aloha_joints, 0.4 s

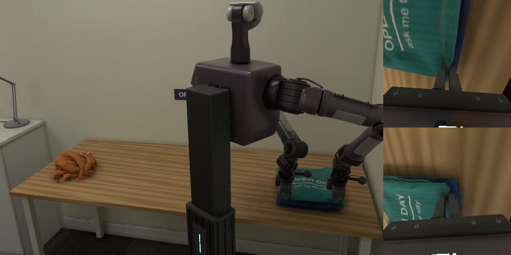R joints 71 56 -124 103 -18 -21 -3, 421 -206 63, 31 23 -92, -74 -54 -39, 6. L joints 68 -19 -128 82 -77 -31 -33, 298 -40 62, 31 23 -92, -75 -54 -39, 7. Torso joints 853. Base. Camera -950 -983 938, 58 74 -33, 78 -63 -5
[1.178, -0.330, -2.230, 1.429, -1.350, -0.540, -0.573, 0.06, 1.236, 0.971, -2.157, 1.805, -0.320, -0.368, -0.054, 0.05, 0.853, 0.000, 0.000, 0.000]

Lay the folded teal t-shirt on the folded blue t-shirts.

[1.176, -0.328, -2.232, 1.429, -1.339, -0.541, -0.578, 0.20, 1.234, 0.962, -2.158, 1.799, -0.333, -0.377, -0.047, 0.19, 0.852, 0.000, 0.000, 0.000]
